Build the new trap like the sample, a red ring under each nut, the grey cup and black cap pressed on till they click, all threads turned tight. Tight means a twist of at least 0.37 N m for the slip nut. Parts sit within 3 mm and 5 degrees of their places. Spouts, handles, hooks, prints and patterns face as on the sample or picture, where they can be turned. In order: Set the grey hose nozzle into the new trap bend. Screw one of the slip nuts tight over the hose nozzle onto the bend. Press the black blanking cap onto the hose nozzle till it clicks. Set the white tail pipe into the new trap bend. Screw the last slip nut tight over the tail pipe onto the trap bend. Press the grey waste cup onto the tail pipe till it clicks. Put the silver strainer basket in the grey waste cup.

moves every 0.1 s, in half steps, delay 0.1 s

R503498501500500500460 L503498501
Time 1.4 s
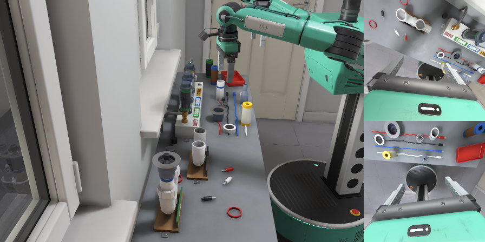C529 R592623670500600500483500599110e590582763 L543622564500600501484499599110e626580524

R498508501500500500460 L506498489
R494524502500500500460 L510498472
R490548502500500500460 L515500446
R484570502500500500474 L523500424
R479584502e487542505 L527502407e539512462
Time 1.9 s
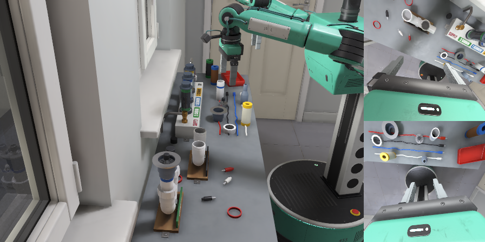C529 R589631671500600500483500599042e588586763 L545622555500600501484499599110e629581520

R479590502e486544503 L529502402e542510465
R484590504e487546501 L531498401
R491588504 L531498401
R496572502 L529500402
R501548502 L529502402
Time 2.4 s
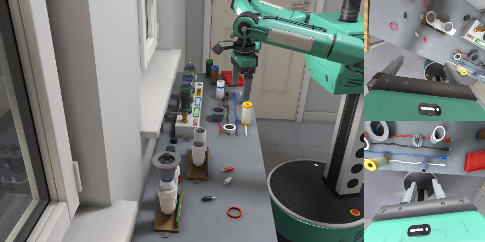C529 R584656671500600500483500599042e585598764 L552623528500600501484499599110e642585510

R501524502 L528500404e527510482
R501508502 L527498409
L523498425
L517500447497500499500
L510498472
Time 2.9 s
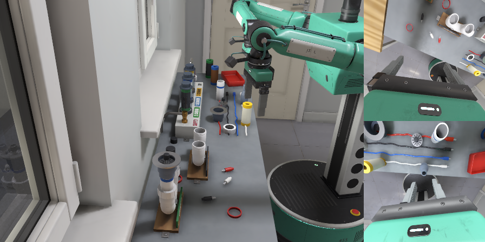C529 R584661671500600500483500599042e584602764 L559624504500600501484499599110e650589504

L503496492
hold
hold
L502498504
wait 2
R503498503 L502496506
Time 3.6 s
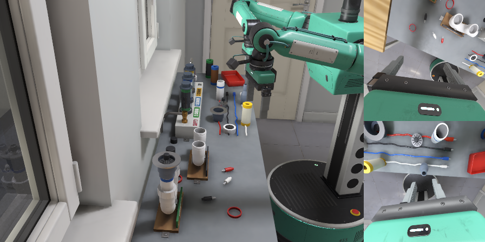C529 R584661671500600500483500599042e584602764 L560624501500600500484500599110e651590503

hold
L504496505
L503496503
hold
hold
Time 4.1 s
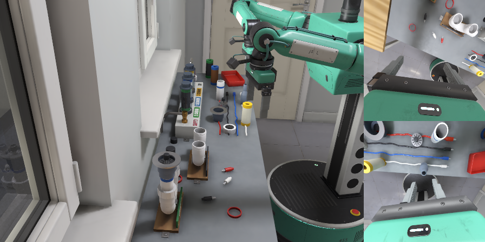C529 R584661671500600500483500599042e584602764 L560623501500600500484500599110e651589503

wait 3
R501512502
R500528500
R498544501
R498556501e492524492
R500560500
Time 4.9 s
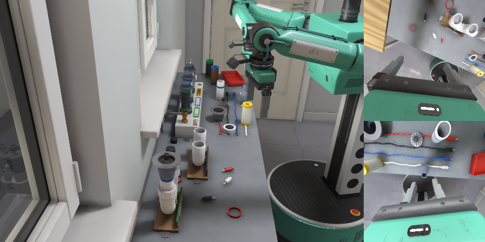C529 R584667671500600500483500599042e583605764 L560623501500600500484500599110e651589503

R501556502
R501544502
R501528502
R503514501
hold
